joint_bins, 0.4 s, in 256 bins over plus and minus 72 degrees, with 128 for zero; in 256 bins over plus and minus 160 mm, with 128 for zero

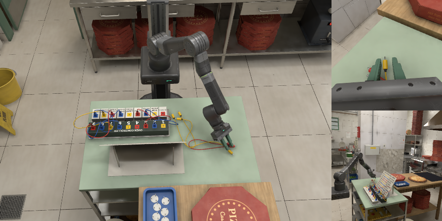R joints -33 60 68 48 6 128, 693 376 62, 58 46 -67, 63 -78 1, 25. Torso joints 537. Base. Camera 1490 17 1536, -58 1 -81, 3 100 -1

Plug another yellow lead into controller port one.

128 130 126 132 128 125 57 128 128 128 128
